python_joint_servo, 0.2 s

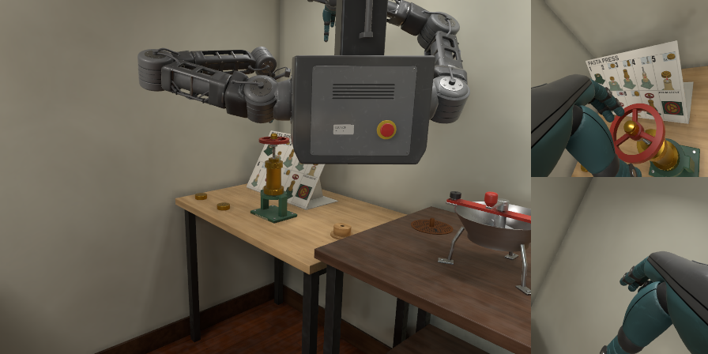R joints 125 16 -75 93 57 -102 80, 517 14 694, 52 1 -85, 84 -19 51, 96, tips 15 -12 123, 21 106 124, 4 106 125, -13 107 122. L joints 139 74 -118 142 -98 72 -121, 402 215 389, 0 0 -100, -98 18 0, 70, tips 15 -4 124, 24 -89 126, 6 -90 125, -10 -41 66. Torso joints 407. Base. Camera -1128 220 564, 97 1 -25, 1 -100 0
right.servo_j([2.184, 0.273, -1.302, 1.631, 0.992, -1.788, 1.403])
right.gripper.move(0.096)
right.move_thumb(0.015, -0.012, 0.123)
right.move_index(0.021, 0.106, 0.124)
right.move_middle(0.004, 0.106, 0.125)
right.move_ring(-0.013, 0.107, 0.122)
left.servo_j([2.419, 1.295, -2.058, 2.471, -1.716, 1.252, -2.112])
left.gripper.move(0.070)
left.move_thumb(0.015, -0.004, 0.124)
left.move_index(0.024, -0.089, 0.126)
left.move_middle(0.006, -0.090, 0.125)
left.move_ring(-0.010, -0.041, 0.066)
torso.move(0.407)
base.move(0.000, 0.000, 0.000)

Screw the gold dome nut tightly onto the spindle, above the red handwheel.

finish()
